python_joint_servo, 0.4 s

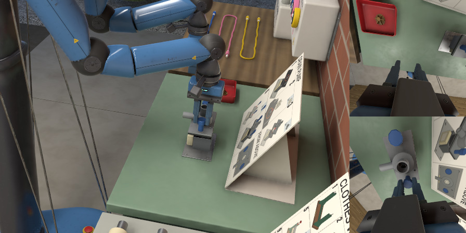R joints -31 22 75 0 -98 -61, 499 41 971, 0 0 -100, 100 5 0, 24. L joints 16 -1 112 0 -110 -11, 406 306 997, 0 -1 -100, 8 -100 1, 40. Torso joints 845. Base. Camera 684 -1128 1717, -19 82 -53, 96 27 8
right.servo_j([-0.550, 0.391, 1.318, 0.000, -1.713, -1.067])
right.gripper.move(0.024)
left.servo_j([0.273, -0.025, 1.948, 0.007, -1.924, -0.191])
left.gripper.move(0.040)
torso.move(0.845)
base.move(0.000, 0.000, 0.000)

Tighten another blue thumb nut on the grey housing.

right.servo_j([-0.548, 0.391, 1.317, 0.004, -1.710, -0.115])
right.gripper.move(0.016)
